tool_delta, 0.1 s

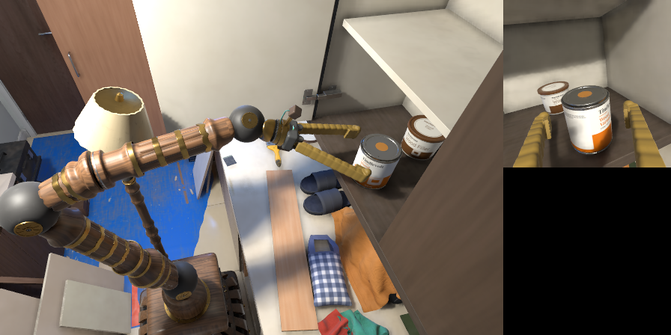R 300 626 605, 96 26 -6, -6 0 -100, 140. Camera 1325, 1 75 66, 100 -1 0

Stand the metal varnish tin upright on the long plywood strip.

R503500529500501500500
